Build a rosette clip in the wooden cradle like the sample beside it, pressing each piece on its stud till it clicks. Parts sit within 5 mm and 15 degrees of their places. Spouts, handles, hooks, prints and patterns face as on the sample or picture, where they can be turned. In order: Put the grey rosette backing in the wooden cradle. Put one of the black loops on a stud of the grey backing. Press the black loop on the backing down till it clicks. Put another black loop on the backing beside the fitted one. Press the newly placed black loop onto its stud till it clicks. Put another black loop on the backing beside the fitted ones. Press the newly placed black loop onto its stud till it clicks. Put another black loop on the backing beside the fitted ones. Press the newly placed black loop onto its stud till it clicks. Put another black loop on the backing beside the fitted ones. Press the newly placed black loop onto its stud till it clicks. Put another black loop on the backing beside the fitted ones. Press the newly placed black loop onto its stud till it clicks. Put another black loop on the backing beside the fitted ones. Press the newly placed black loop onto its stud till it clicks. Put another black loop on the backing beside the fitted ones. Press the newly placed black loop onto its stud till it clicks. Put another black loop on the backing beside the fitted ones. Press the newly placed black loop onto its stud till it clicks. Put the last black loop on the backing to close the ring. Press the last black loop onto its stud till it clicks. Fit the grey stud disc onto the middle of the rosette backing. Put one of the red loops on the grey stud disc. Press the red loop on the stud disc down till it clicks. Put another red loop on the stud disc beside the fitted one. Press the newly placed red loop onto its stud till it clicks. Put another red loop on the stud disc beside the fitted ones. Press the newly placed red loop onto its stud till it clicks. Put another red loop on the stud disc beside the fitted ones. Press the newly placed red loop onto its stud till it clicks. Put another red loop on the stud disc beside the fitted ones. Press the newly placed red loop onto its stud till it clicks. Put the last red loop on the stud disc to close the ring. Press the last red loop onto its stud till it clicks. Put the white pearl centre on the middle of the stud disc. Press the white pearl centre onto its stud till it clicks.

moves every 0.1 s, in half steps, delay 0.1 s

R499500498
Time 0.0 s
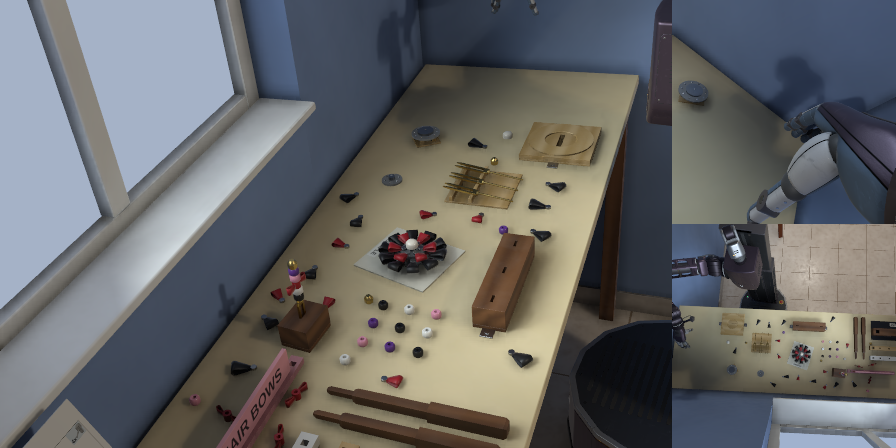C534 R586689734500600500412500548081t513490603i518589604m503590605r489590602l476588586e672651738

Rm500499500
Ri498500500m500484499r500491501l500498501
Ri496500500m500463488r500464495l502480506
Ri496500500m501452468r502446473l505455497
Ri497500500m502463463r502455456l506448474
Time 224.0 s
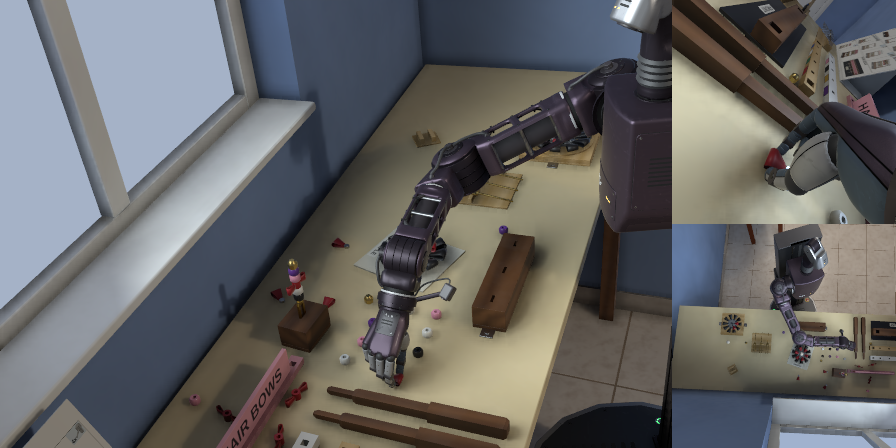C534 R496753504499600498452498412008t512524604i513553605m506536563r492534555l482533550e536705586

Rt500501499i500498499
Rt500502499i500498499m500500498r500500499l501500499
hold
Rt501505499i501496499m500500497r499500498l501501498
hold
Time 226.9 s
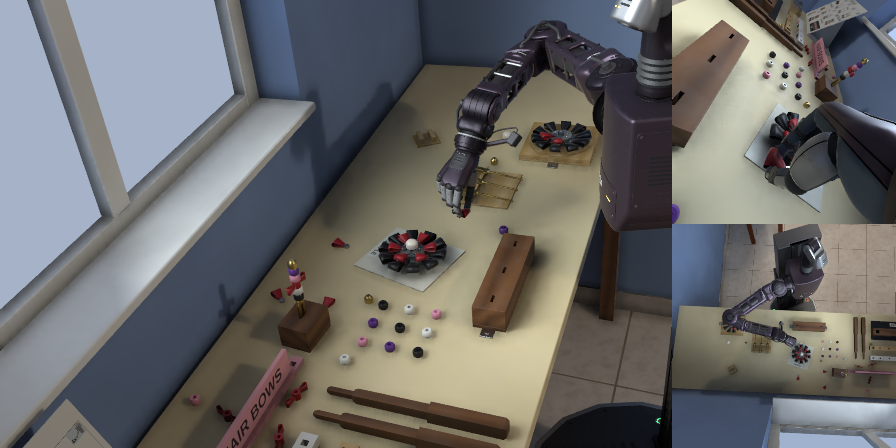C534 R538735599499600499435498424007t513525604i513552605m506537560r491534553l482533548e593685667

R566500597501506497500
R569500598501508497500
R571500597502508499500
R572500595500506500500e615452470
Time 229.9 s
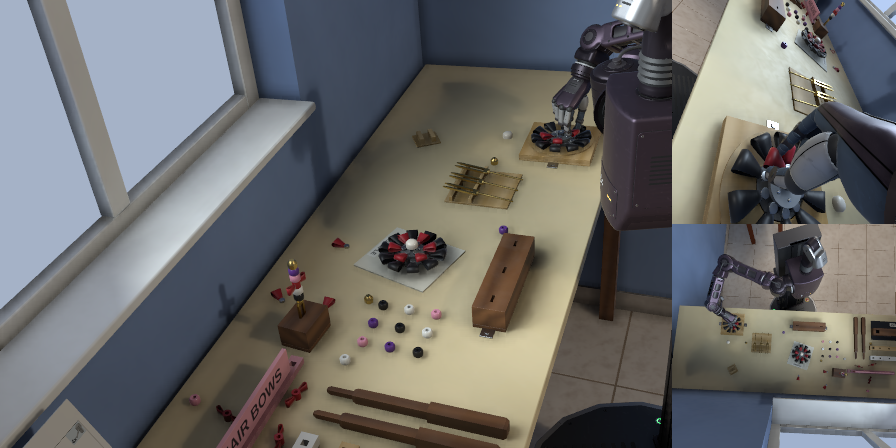C534 R608742676500600500421500439007t513525604i513552605m506537560r491534553l482533548e663672646

R499514498
R499512498
R499508498
R497504499
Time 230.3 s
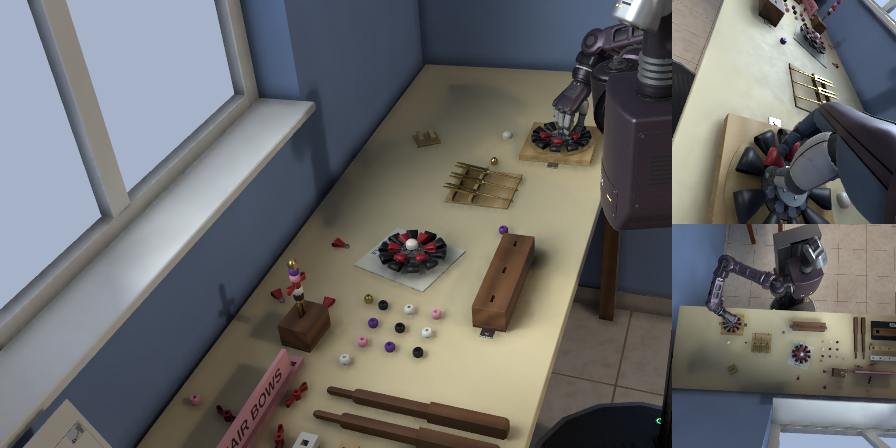C534 R609744676500600500420500441007t513525604i513552605m506537560r491534553l482533548e663673646

Rt500503500r500500499
hold
hold
hold
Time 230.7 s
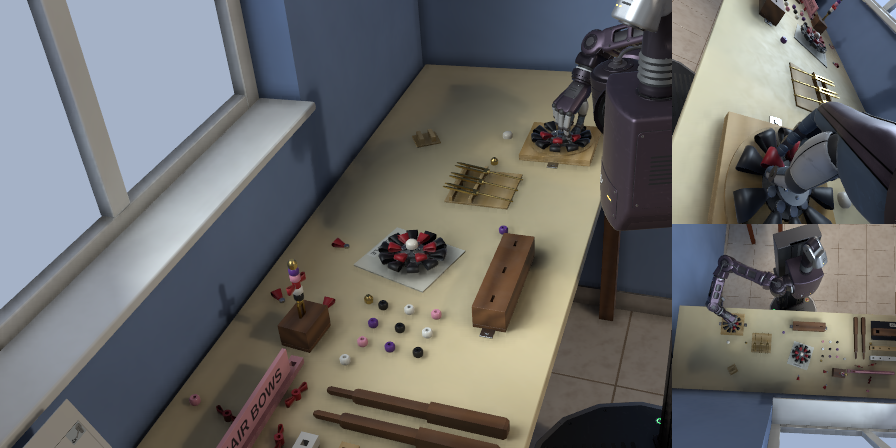C534 R609745677500600500420500441006t513525605i513551605m506537560r491534552l482533548e663674646

hold
hold
R499500496
R500500496
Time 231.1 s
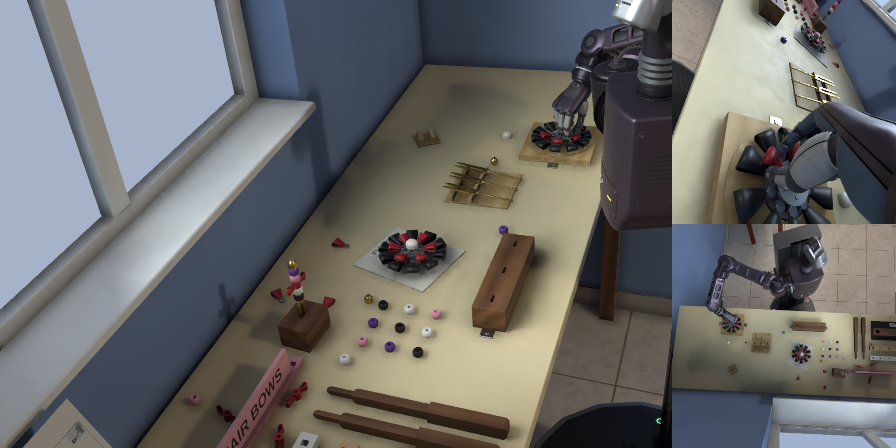C534 R609745677500600500420500441006t512525605i513551605m506537560r491534552l482533547e663674646

hold
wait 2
Rt501502500i500499500
Rt501500500i501500500
Rt500498500i500502500
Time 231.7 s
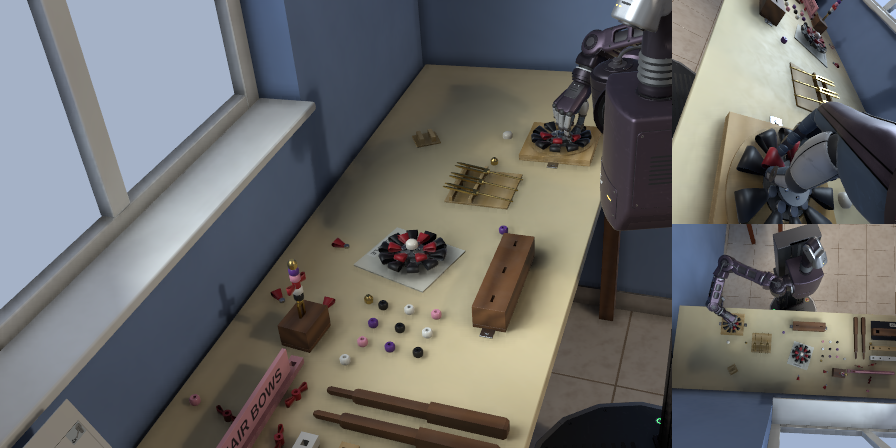C534 R609745676500600500420500441006t512525605i513551605m506537560r491534552l482533547e663674646

Rt500496500i500504500
Rt500490500i499511500m500500501r500500501l500500501
Rm500500502r500500502
Rt501494500
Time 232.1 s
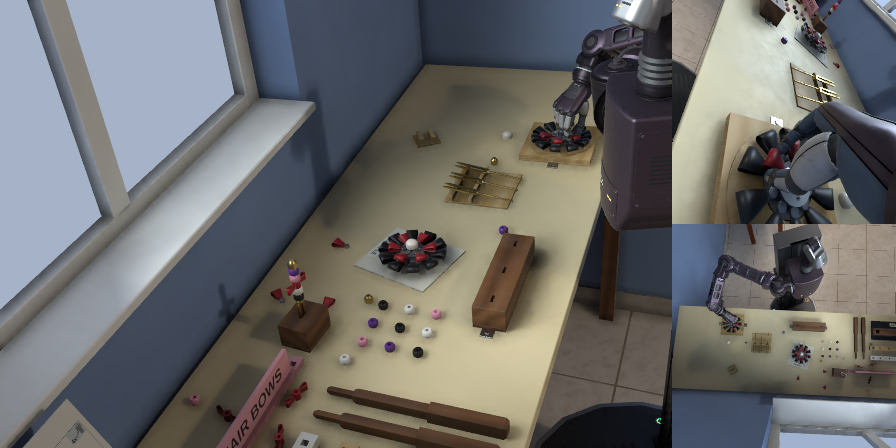C534 R609745676500600500420500441010t512522605i513554605m506537560r491534552l482533547e663674646

Rl500500501
Rr500500501l500500501
Rm499500501
R497492499
R497478499
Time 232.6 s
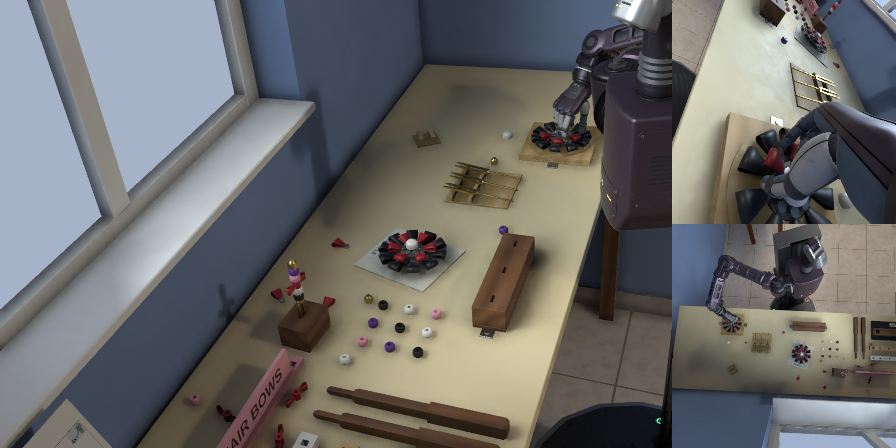C534 R609745676500600500420500441022t513515605i513563605m506537562r491534555l482533549e663674646

R500470506505500496500
R502470523510500488500
R504480533514500480500
R502494533517500477500
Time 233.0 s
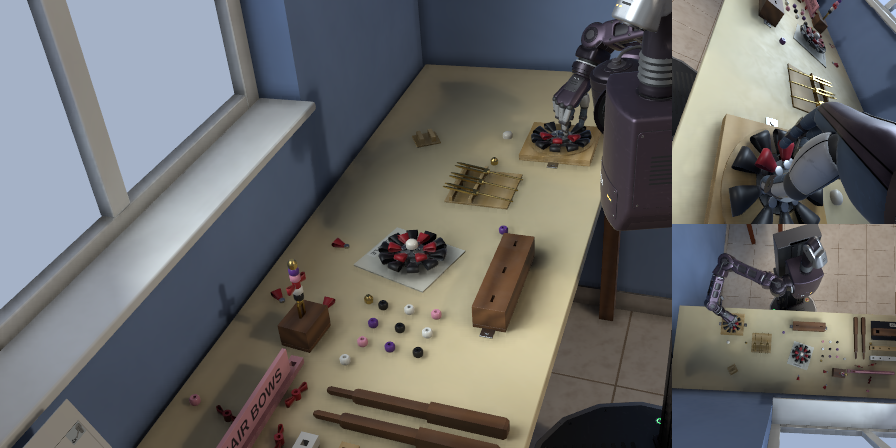C534 R609741677501600502420502441023t513515605i513563605m505536562r491534555l482533549e663670646

R500510522514500482500
R499518509
R500524500
R499526498
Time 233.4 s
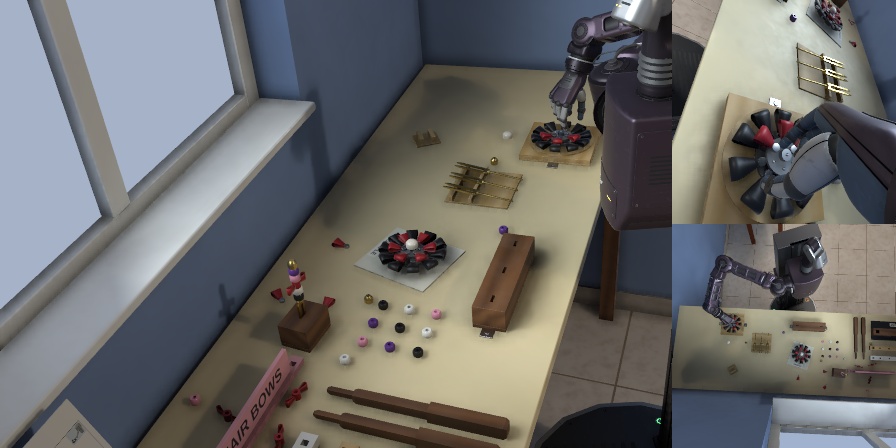C534 R610741683515598511421518442023t513515605i513563605m505536562r491534555l482533549e659667648

R497526497
R497528499
R500528500
R503524503500500496500i499506502
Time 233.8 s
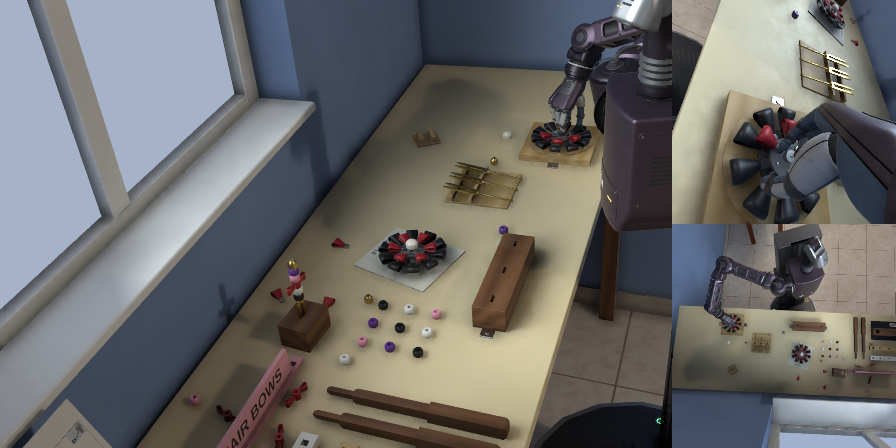C534 R609744683513598511421517442020t513515605i513558604m505536562r491534555l482533549e659669649

R506524504i499508503
Ri499510503
Ri499512504
R508518505i499515504
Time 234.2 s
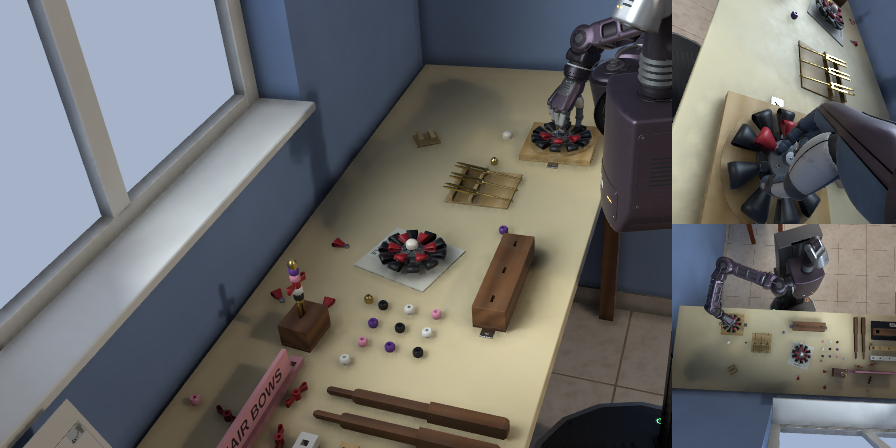C534 R609744682513599510421517442019t513515605i513556603m505536562r491534555l482533549e658669650

R508496505i499516503
R504472505i499517502
R474460488501496497500i500515501e497470497
R443456468500494500500i500502500e487468505
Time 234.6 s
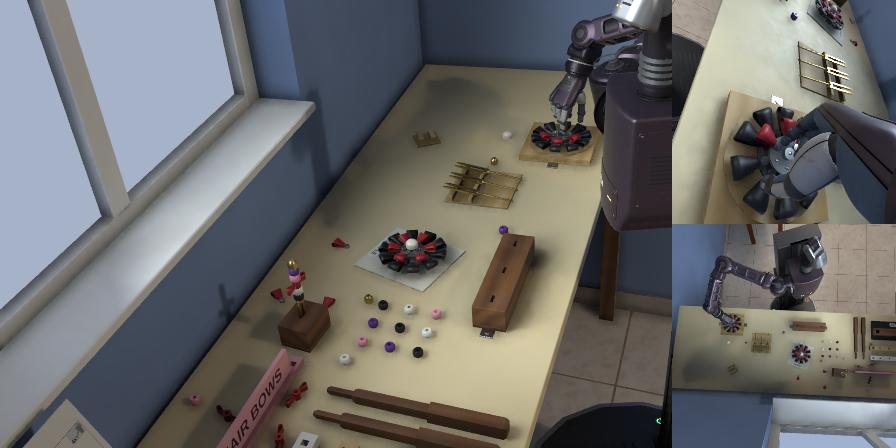C534 R610741684515598510421518442026t513515605i512571606m505536562r491534555l482533549e659668649

R415470449499492503500i500493499
R403482447499492503500i500491499
R396492445499492503500
R396494445497492503500
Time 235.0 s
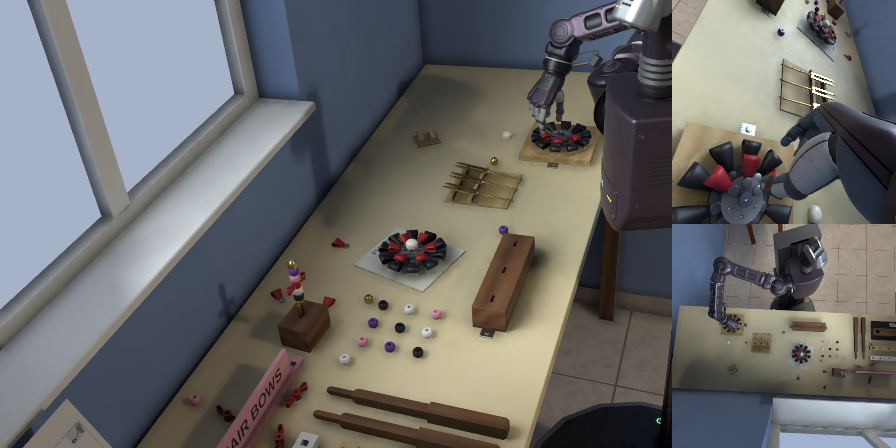C534 R596736676513599511423517438024t513515605i512567606m505537562r491534555l482533549e655663651

R395496443497492503500i500498500
R395496443497492503500
R395498443497492503500
R395498443498492505500
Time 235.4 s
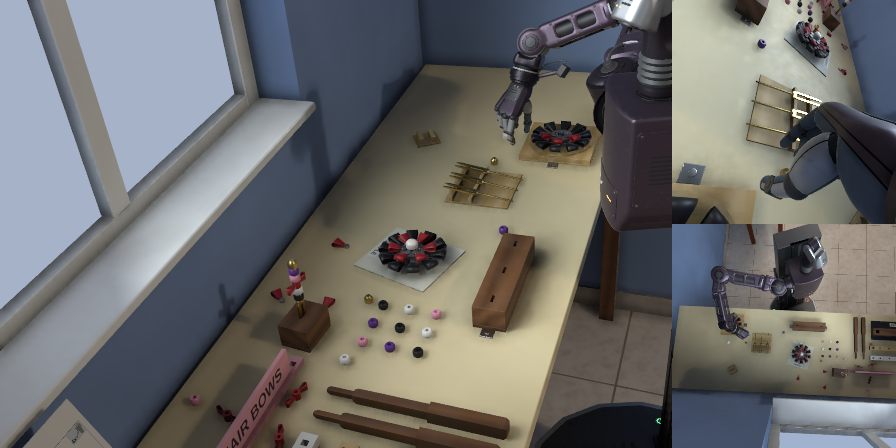C534 R577735666511599510427515434023t513515605i512565606m505536562r491534555l482533549e644664658

R396498445497492503500
R398498444497492503500
R395500443497492503500
R395500443498492505500
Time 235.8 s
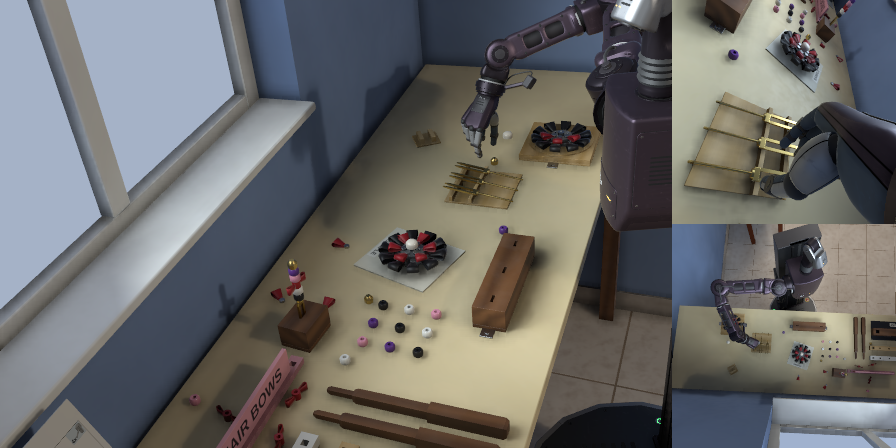C534 R557735655509599508430512429023t513515605i513564606m505536562r491534555l482533549e629668665

R398500444498494505500
R398500444497494503500
R398502444497492503500
R398502444497492503500
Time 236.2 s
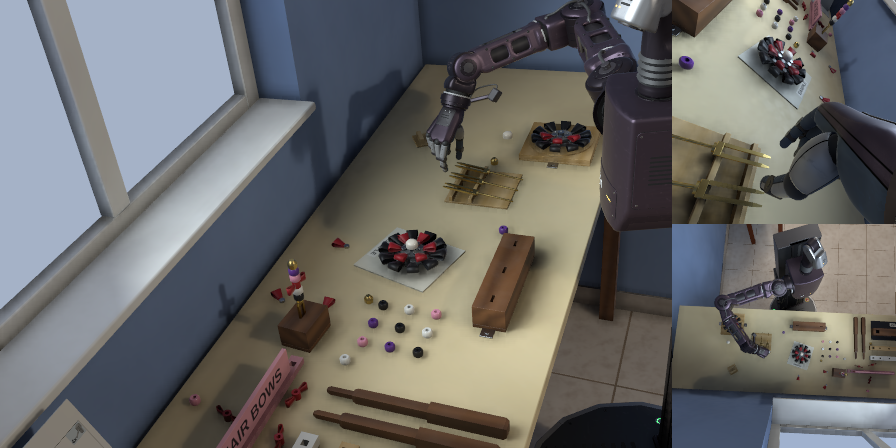C534 R534735643506600507434509426023t513515605i513564606m505536562r491534555l482533549e611676669

R398502444497492503500
R395502443497492503500
R398502444498492505500
R398504444498492505500e397526464
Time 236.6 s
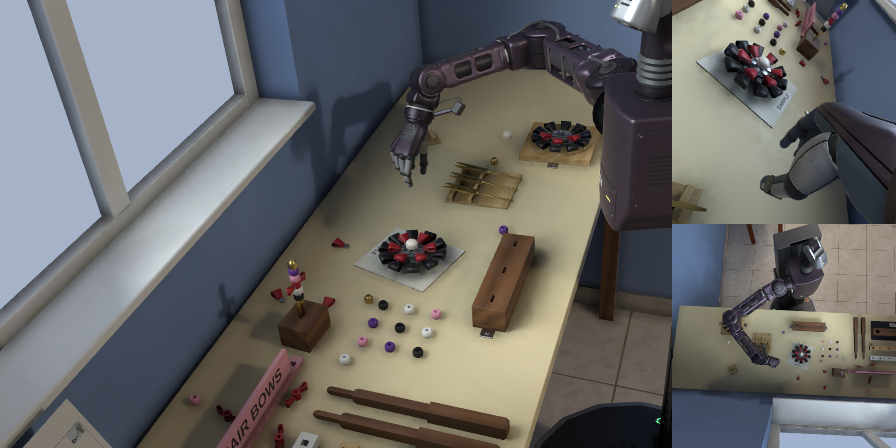C534 R516735634505600505438507422023t513515605i513564606m505536562r491534555l482533549e591685667

R400504446499492503500
R400506444499492503500
R400508444497492503500
R400512446498492505500
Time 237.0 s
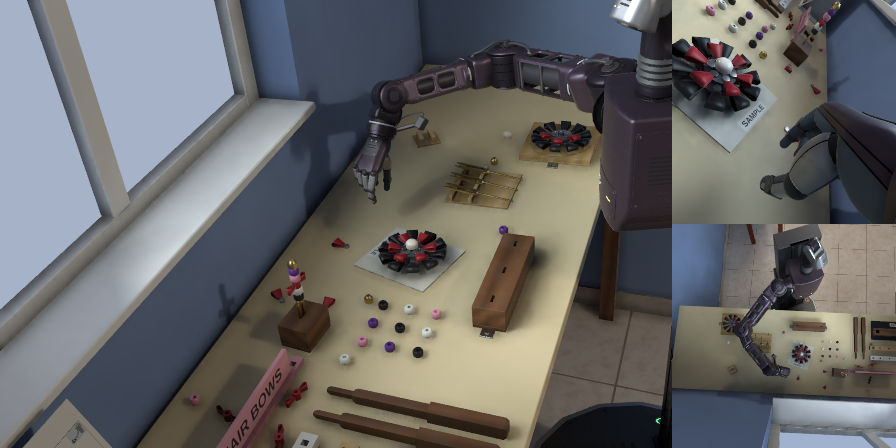C534 R494737622503600503443504418023t513515605i513564606m505536562r491534555l482533549e570690658

R400518446498492505500
R406526450498494505500
R428538461497494503500
R454544475499496503500
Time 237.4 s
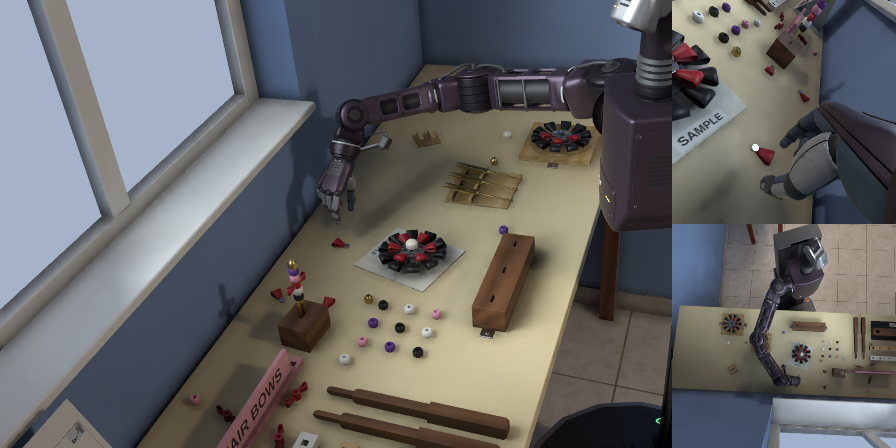C534 R475741612501600500447501415023t513515605i513564606m505536562r491534555l482533549e552694643

R481532488
R495514498
R500500500501500502500
R502498499
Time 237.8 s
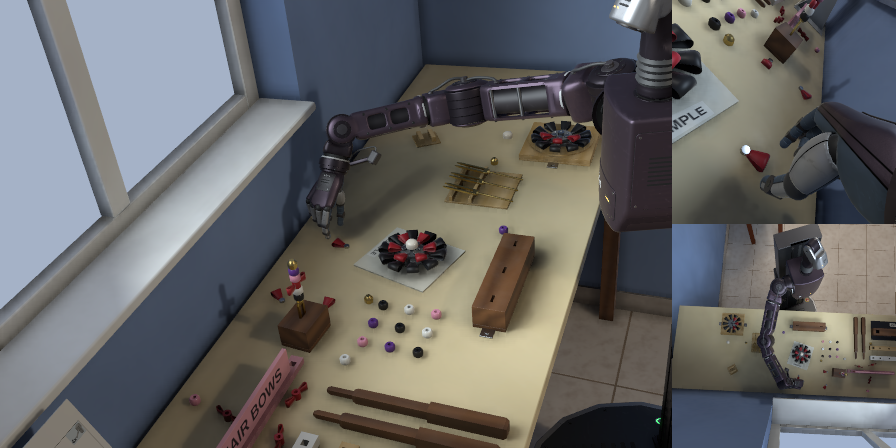C534 R470746610500600500448500415023t513515605i513564606m505536562r491534555l482533549e546696634

hold
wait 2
R504498500
R506498500
hold
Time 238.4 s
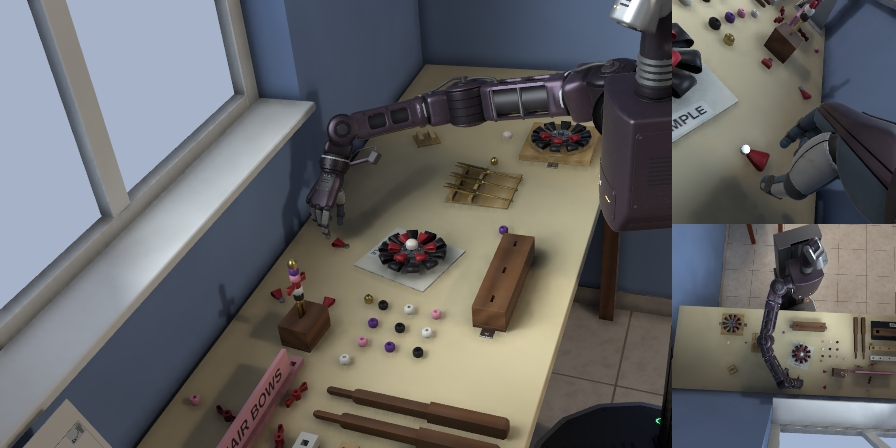C534 R471746610500600500448500415023t513515605i513564606m505536562r491534555l482533549e546696634

hold
hold
R504512488498498501500t500506500i500494500l500499501
R507524480497498503500
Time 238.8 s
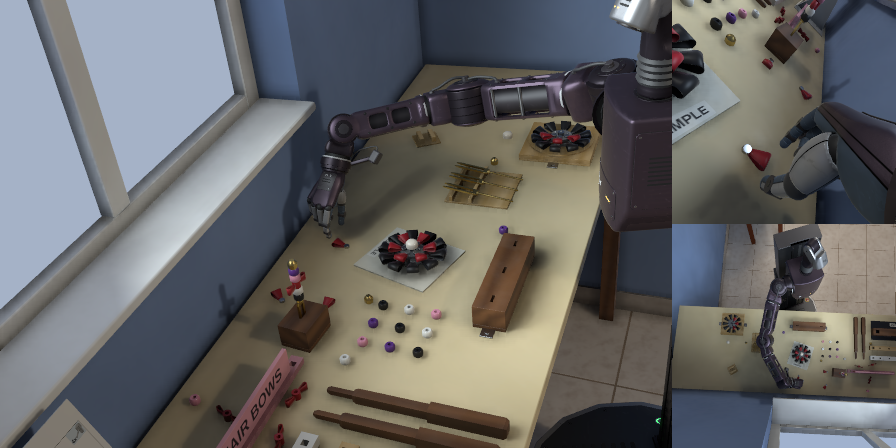C534 R471746610500600500448500415023t513515605i513564606m505536562r491534555l482533549e547696635

R508530482i500493500
R505526492498500501500t500506500i500493500
R501520497t500505500i500493500
R501514497t500505500i501493500
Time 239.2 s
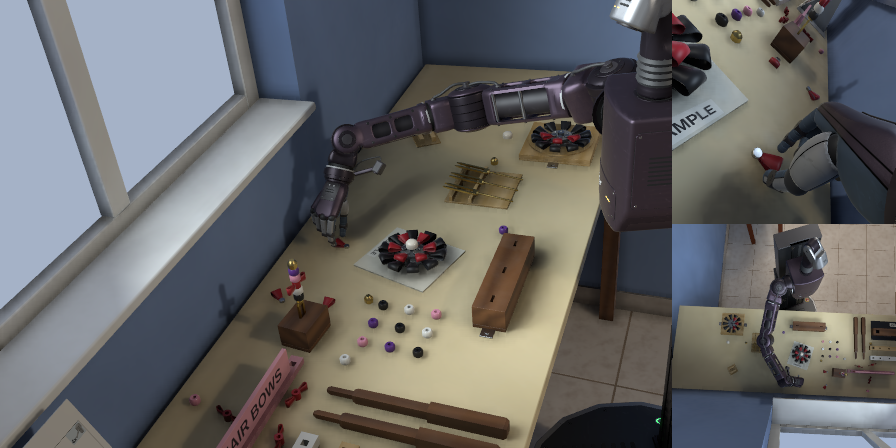C534 R472752608499600498449498414012t513522605i513556606m505536562r491534555l482532550e547700635

Rt500506500i501493500
R502498499t500506499i501493499
Rt500504498i500495498m500500499l501500499e499490503
Rm500500498r500500499l501501498
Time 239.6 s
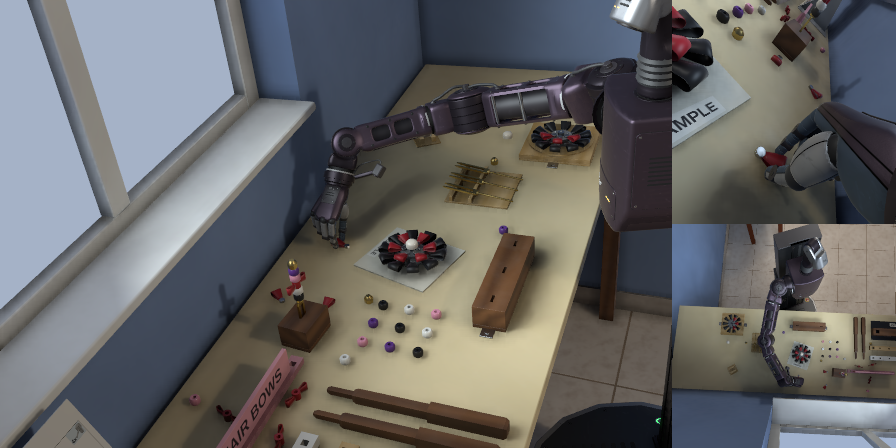C534 R472753608499600498449498414006t513525605i513552607m505537562r491534555l482532550e547700634

Rt500504499r500500498
Rm500500498
hold
R501490497
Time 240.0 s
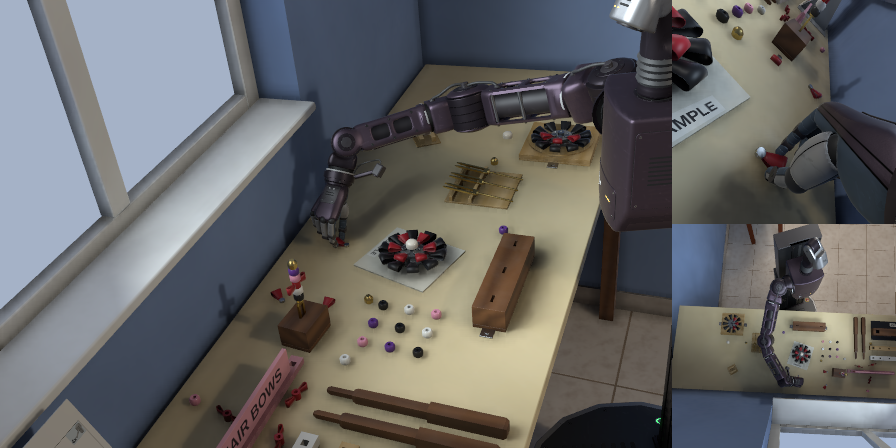C534 R472753608499600498449498414007t512524605i513551605m505537561r491534553l482533548e547699634

R502472499
R512452504501502502500
R530434517501504502500
R555436533500506500500
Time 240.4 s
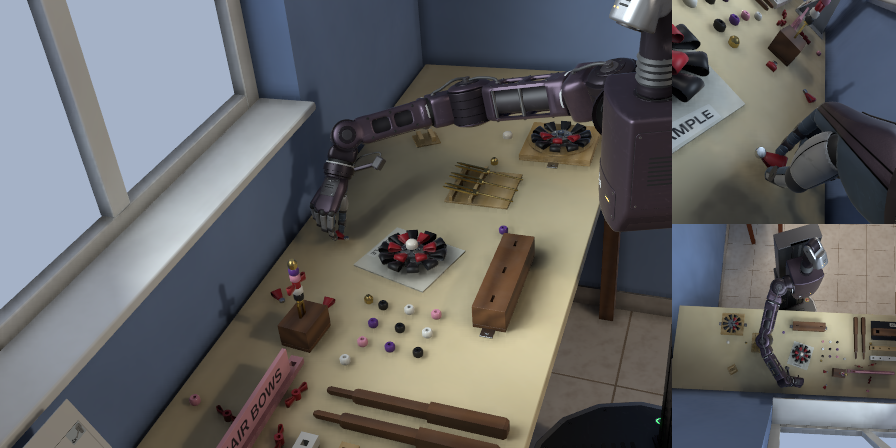C534 R473747608499600498448498414007t512525605i513551605m505537560r491534553l482533548e548697636

R578448550499508498500
R593466559499508498500
R601476565500508500500
R603484564500508500500
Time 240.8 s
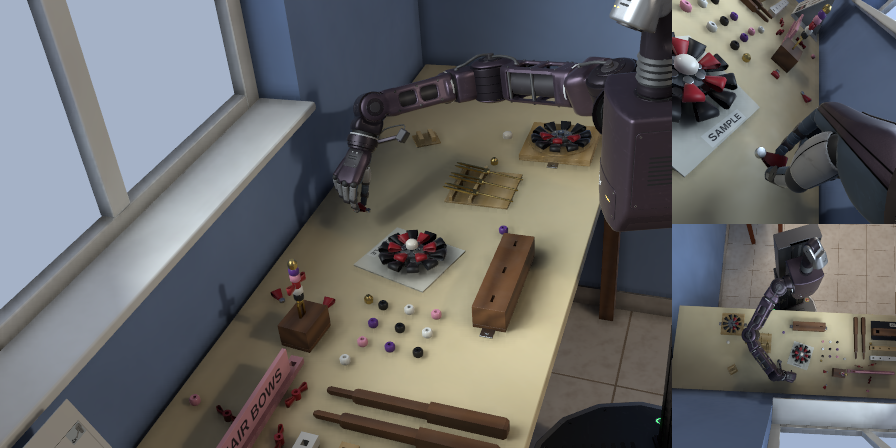C534 R487738618499600499444498417007t512525605i513551605m505537560r491534553l482533548e561693651

R603488564499508498500
R603492564499508498500
R604494566499508498500
R604496566499508498500
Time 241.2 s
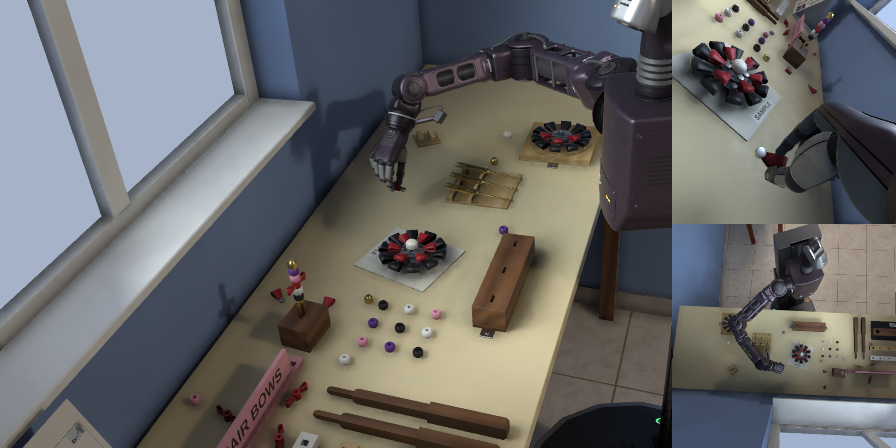C534 R504736629498600499440498420007t512525605i513551605m505537560r491534553l482533548e582689664

R602496566499508498500
R602496566501508497500
R602496566502508499500
R601498565502508499500
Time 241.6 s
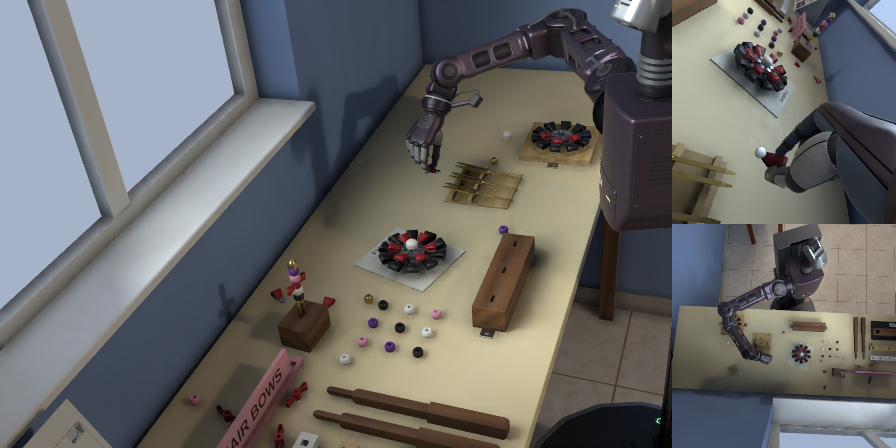C534 R527735644499600499435499424007t512525605i513551605m505537560r491534553l482533548e602680669

R601500565499508498500e589452492
R601500565499508498500e587464487
R599500565499508498500e581468482
R601500565501508497500
